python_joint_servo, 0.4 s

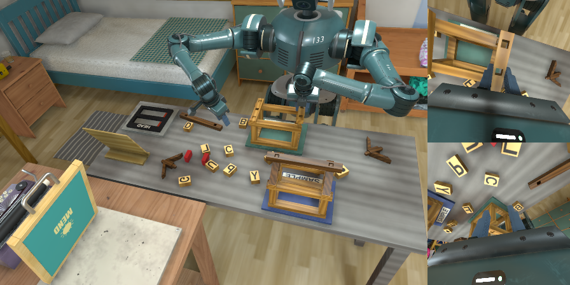R joints 102 54 -100 102 -66 92 -102, 408 -231 184, -27 16 -95, -52 -86 0, 39. L joints 85 27 -77 119 -70 98 -79, 278 50 197, -31 -3 -95, -10 99 0, 24. Torso joints 437. Base. Camera 1253 183 1001, -62 -35 -70, -38 92 -12
right.servo_j([1.779, 0.948, -1.751, 1.777, -1.145, 1.602, -1.784])
right.gripper.move(0.039)
left.servo_j([1.492, 0.465, -1.344, 2.082, -1.220, 1.718, -1.373])
left.gripper.move(0.024)
torso.move(0.437)
base.move(0.000, 0.000, 0.000)

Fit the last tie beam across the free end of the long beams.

right.servo_j([1.780, 0.948, -1.750, 1.777, -1.144, 1.603, -1.784])
left.servo_j([1.463, 0.412, -1.377, 2.082, -1.266, 1.696, -1.376])
left.gripper.move(0.000)
